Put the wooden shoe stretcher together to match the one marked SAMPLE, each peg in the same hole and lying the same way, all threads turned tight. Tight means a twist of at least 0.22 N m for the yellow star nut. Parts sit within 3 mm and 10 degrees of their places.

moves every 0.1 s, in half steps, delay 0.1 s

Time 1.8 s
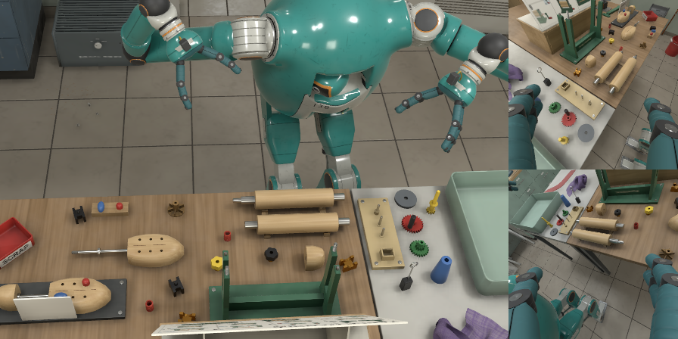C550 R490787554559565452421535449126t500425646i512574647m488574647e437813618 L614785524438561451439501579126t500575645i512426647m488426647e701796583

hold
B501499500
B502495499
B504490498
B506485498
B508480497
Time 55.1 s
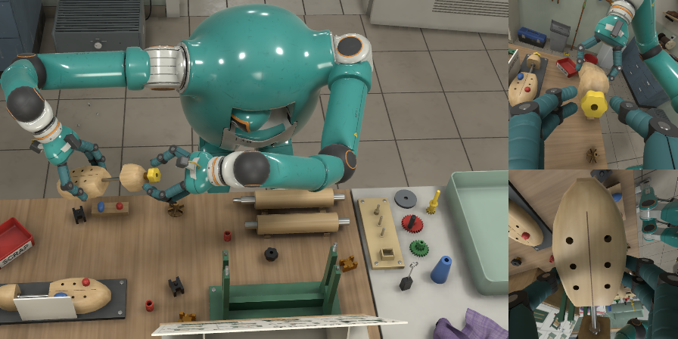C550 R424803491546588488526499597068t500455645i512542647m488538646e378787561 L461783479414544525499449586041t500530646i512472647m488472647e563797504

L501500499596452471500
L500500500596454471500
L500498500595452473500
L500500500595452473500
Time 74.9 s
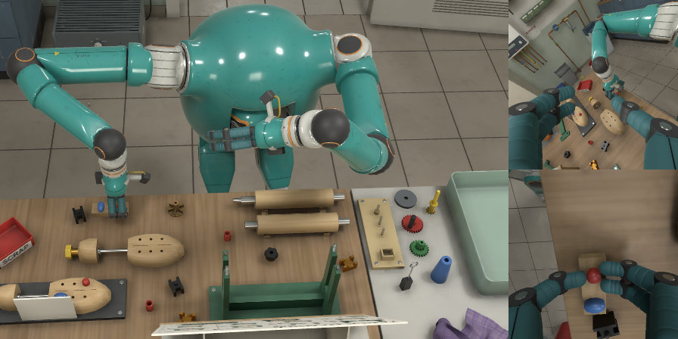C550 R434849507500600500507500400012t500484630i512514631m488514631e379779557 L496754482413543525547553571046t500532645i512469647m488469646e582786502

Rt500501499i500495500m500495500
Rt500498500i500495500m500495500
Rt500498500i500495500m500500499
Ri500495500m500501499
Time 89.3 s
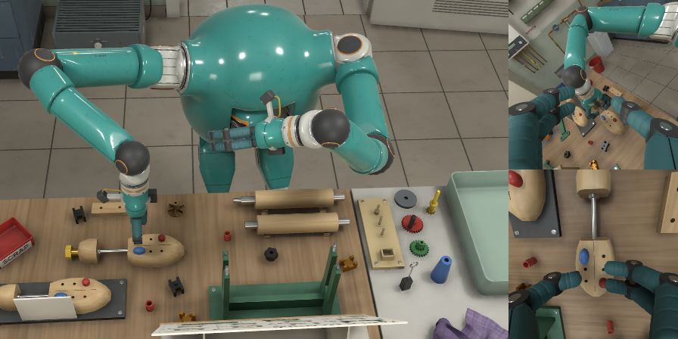C550 R451826478498599484492516598025t500478630i512520631m488521631e392759534 L496754482413543525547553571046t500532645i512469647m488469646e582786502

R501482510490500501500
hold
hold
hold
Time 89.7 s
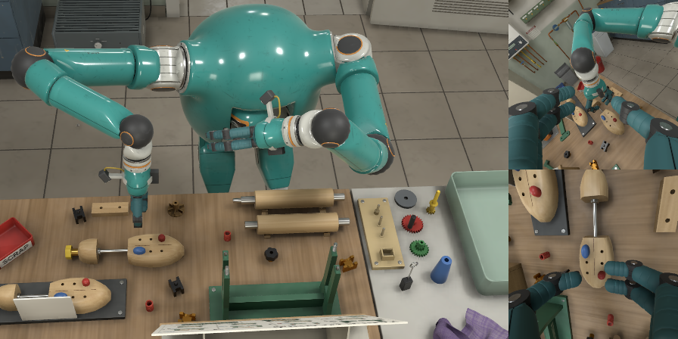C550 R451822480497597477492523597025t500478630i512520631m488521631e391761536 L496754482413543525547553571046t500532645i512469647m488469646e582786502

hold
hold
hold
hold
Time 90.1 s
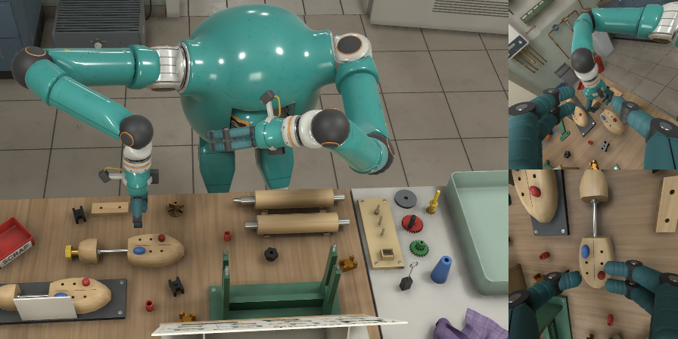C550 R451822480497597477491523597025t500478630i512520631m488521631e391761536 L496754482413543525547553571046t500532645i512469647m488469646e582786502

hold
hold
hold
hold
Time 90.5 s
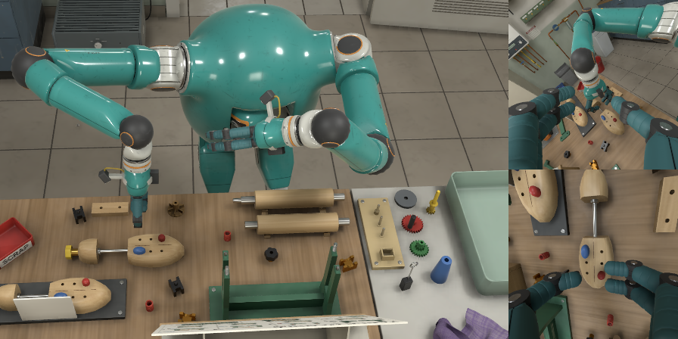C550 R451822480497597477491523597025t500478630i512520631m488521631e391761536 L496754482413543525547553571046t500532645i512469647m488469646e582786502

done
